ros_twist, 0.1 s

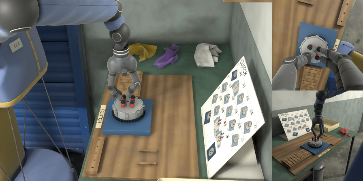R 643 -111 945, 1 0 -100, -94 -34 -1, 12, tips 0 -18 177, 15 16 178, -15 17 178. Base. Camera 1049 -1318 1805, -23 80 -56, 96 26 -3

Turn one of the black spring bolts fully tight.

twist: {linear: {x: 0.005, y: -0.010, z: 0.001}, angular: {x: 0.01, y: -0.03, z: 1.79}}
gripper: {position: 0.013}
thumb: {thumb_x: 0.000, thumb_y: 0.000, thumb_z: 0.000}
index: {index_x: 0.000, index_y: 0.000, index_z: 0.000}
middle: {middle_x: 0.000, middle_y: 0.000, middle_z: 0.000}
cmd_vel: {linear: {x: 0.000, y: 0.000}, angular: {z: 0.00}}
